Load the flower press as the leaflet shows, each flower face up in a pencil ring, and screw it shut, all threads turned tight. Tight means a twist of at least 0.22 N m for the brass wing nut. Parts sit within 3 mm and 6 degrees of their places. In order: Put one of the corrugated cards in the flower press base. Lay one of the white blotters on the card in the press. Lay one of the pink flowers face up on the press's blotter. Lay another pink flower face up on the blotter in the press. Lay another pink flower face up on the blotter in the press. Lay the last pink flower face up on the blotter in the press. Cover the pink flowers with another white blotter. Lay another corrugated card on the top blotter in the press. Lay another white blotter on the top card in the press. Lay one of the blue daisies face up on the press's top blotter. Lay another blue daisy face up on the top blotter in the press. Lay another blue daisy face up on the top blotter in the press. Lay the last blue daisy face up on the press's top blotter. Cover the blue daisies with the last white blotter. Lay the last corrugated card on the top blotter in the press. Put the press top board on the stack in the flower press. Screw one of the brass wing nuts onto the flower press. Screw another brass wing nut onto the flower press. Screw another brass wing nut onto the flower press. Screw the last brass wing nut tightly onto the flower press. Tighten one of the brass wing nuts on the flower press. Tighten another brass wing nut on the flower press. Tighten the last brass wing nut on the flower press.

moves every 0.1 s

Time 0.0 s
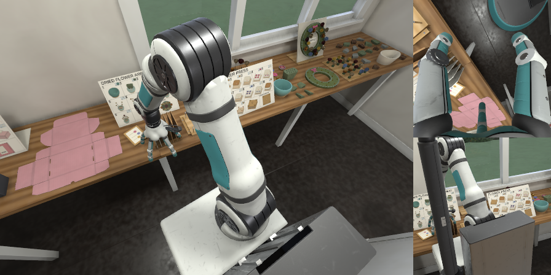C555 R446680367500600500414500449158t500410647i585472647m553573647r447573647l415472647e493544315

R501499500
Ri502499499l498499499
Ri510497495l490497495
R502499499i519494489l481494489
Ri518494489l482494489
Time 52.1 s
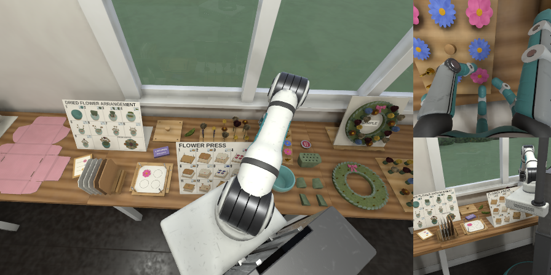C555 R592726421498600491459507591042t500471646i612464630m517523647r483524646l388463630e560596357

hold
hold
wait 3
R498499498
hold
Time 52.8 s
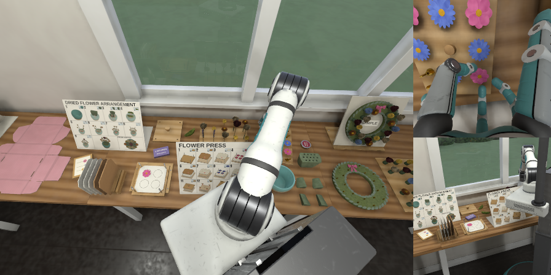C555 R592726421497600491460507591042t500471646i612464630m517523647r483524646l388463630e560596357

hold
hold
R502500501503498499500
R504501503506496498500
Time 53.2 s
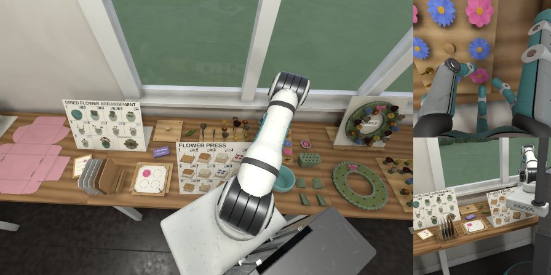C555 R592726421498600492459506591042t500471646i612464630m517523647r483524646l388463630e560595357

R504502503507496498500
R503504502506497499500
R501506501
R500507500
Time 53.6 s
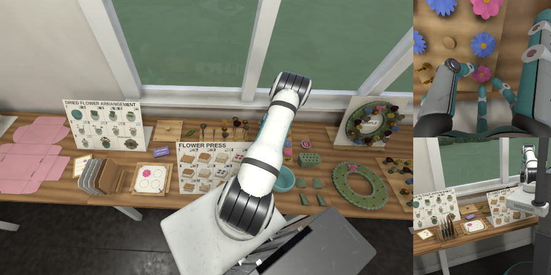C555 R594729423500600500455500589042t500471646i612464630m517523647r483524646l388463630e560595357

R499505500
hold
hold
hold
R500499499t500503500m497497500r502497500
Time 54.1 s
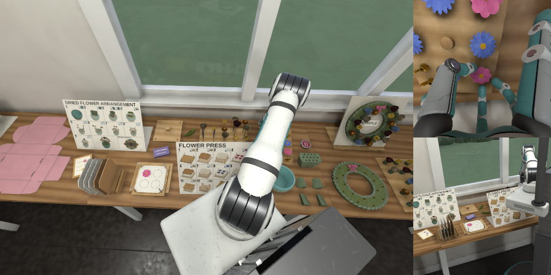C555 R594730423500600500455500589042t500471646i612464630m517523647r483524646l388463630e561596357

R500500499t500506500m495494500r504494500
Rt500509500m497496500r506492500
Rt500504501m497495500r503496500
Rt500504500m497495499r503495499
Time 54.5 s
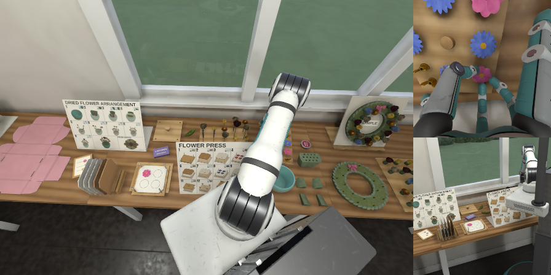C555 R594730423500600500455500589028t500478647i612464630m513518647r487518647l388463630e561596357

Rt500501499m499498499r501498499
Rt500505497i499500501m497497497r503495497l502501502
R500498498i496502504l505502505
R501487496499499500500i494502505l507503506
R503472493498498500500i493502505l507502506
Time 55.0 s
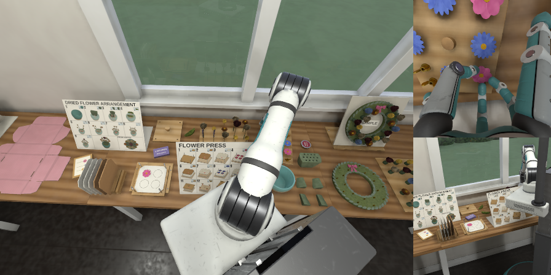C555 R594729423500600500455500589028t500478647i609465632m513517646r487518647l391464632e560595357

R505457487495496499500i495502504l506502504
R506447480492495499500i494502504l505502504
R498443478490494499500i494502504l504501503
R487442478490492499500i494502504l505501503
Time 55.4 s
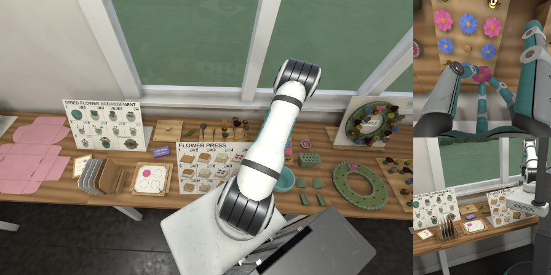C555 R595707415502599490448509585028t500478647i601467639m513517646r487518647l398467638e558580351

R474445480490491500500i495502503l502501501
R465449482491491500500
R457454485493490499500i497501502l503501501
R452458487494489499500
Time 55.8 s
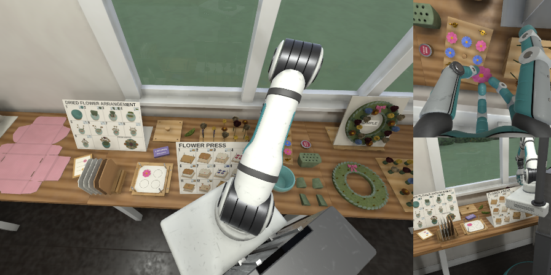C555 R581686408505598479437519575028t500478647i596469642m513517646r487518647l401468640e547564344

R448463488495488499500i498500501l505501503
R445467489497487500500
R443470489499487500500
R442472489500486500500
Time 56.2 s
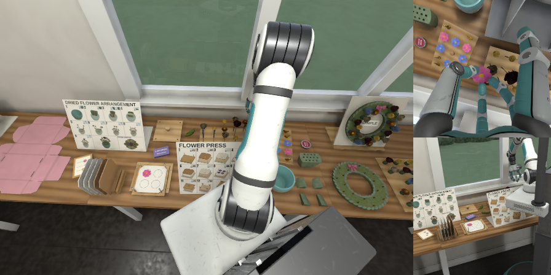C555 R559671404511597477424523561028t500478647i594469643m513517646r487518647l406469643e534552336

R441474489502485500500
R441476489503484500500
R440478489505484500500
R440480489506483501500
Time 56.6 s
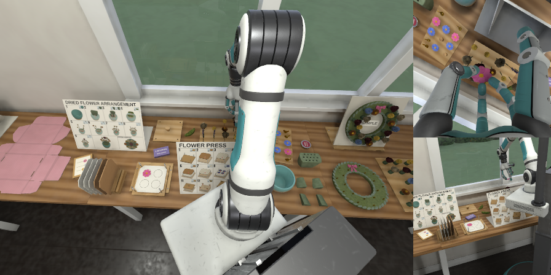C555 R533661400517597485412522543028t500478647i594469643m513517646r487518647l406469643e523543324

R440481489507482502500
R440481490507482502500
R440482490508482503500
R440484490509481504500
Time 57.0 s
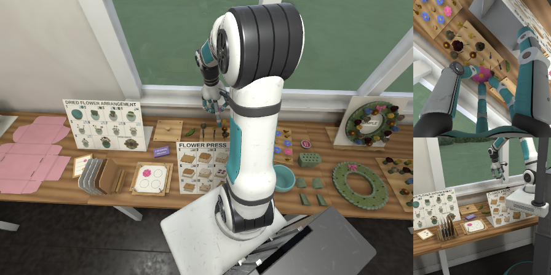C555 R510654397517598498404517523028t500478647i594469643m513517646r487518647l406469643e516537312

R441486488509481505500
R441488487508482505500
R441491485508484506500
R441496483507485507500
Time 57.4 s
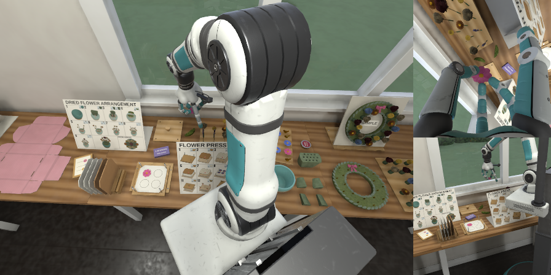C555 R484648392510598515401510497028t500478647i594469643m513517646r487518647l406469643e513534302

R442503480504487507500
R444511477501488506500
R449520473499491506500
R455528470497494505500
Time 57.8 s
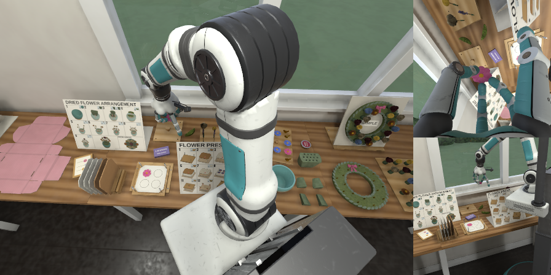C555 R456653382497598521403502478028t500478647i594469643m513517646r487518647l406469643e508535301

R462536468495496504500
R468542468493498502500
R475547468492500501500
R480550469492500500500
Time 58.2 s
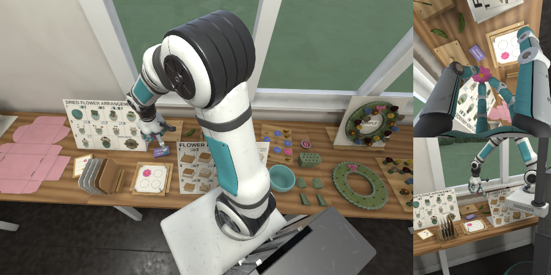C555 R440670368494599512403497474028t500478647i594469643m513517646r487518647l406469643e498539307

R485553471493501499500
R489555473494501498500
R493557476495501498500
R496558479495501498500
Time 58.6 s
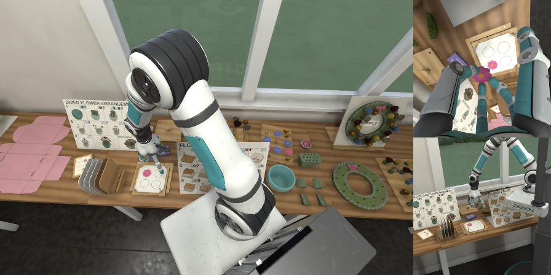C555 R435694356498600503403498476028t500478647i594469643m513517646r487518647l406469643e482549315

R499559484497499498500
R499557489499498498500
R500548495500498499500
R500536498500498501500
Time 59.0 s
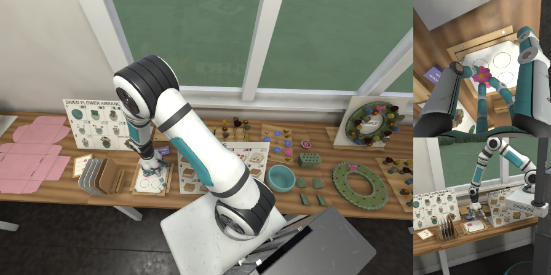C555 R434719351501600500404501474028t500478647i594469643m513517646r487518647l406469643e469564323

R501519499
hold
hold
hold
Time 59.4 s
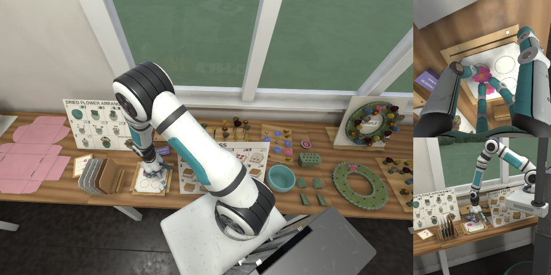C555 R434724351500600500404500473028t500478647i594469643m513517646r487518647l406469643e467568325

hold
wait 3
R502499500
R503499501
hold
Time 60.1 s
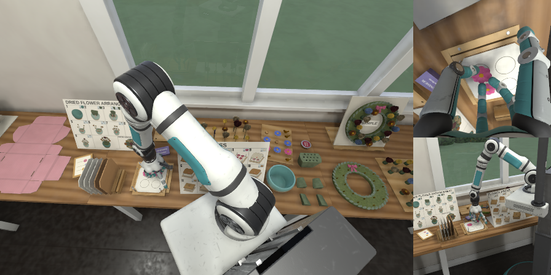C555 R434724351500600500404500473028t500478647i594469643m513517646r487518647l406469643e467568325

hold
hold
R500504501
R498508502
R499510502
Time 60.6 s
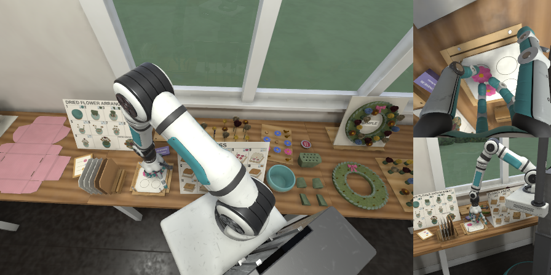C555 R433726351500600500404500473028t500478647i594469643m513517646r487518647l406469643e466569326

R500509501
R501505500
hold
hold
R501499499
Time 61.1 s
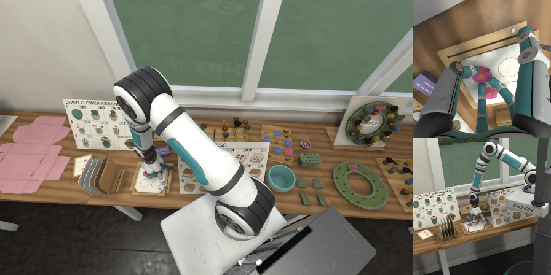C555 R433728352500600500404500473028t500478647i594469643m513517646r487518647l406469643e465572327

R500500499t500503498i505499497m499499499r502498498l495499497
R500500499t500498499i513496492m502502500r499502499l488496492
Rt500495500i516495489m503505500r497504500l484495488
Rt500494501i512496491m504505501r496504501
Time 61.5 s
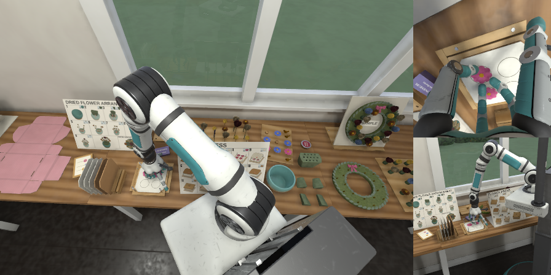C555 R433729351500600500404500473034t500475646i607465634m515520646r485520646l394466635e464572327

R501497500t500497501i506498494m502503501r498502501l491497492
R501485501t500498500i504499496m502503500r498502500
R500470503501500500500i503499497l497499498
R499453508502501501500i502499498m501501500
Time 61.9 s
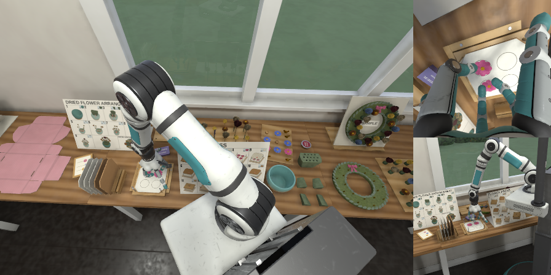C555 R432720353500600501404500473041t500472646i609465632m517523646r483523646l387463629e467567325

R498442514502502503500t500499500
R502437518503503504500i504499496
R507437519503504504500i504499496
R512438519503505503500
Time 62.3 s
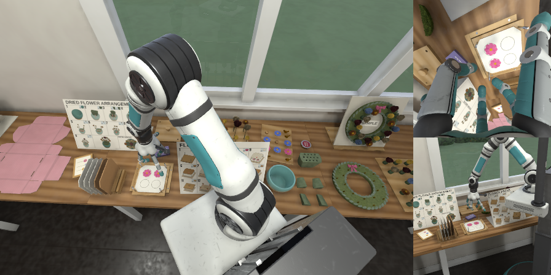C555 R433693360494600506403495478042t500471646i609465632m517523647r483523646l387463629e481551317

R517440520503506503500
R524443522504507504500
R531446523504508504500
R537451524504509503500
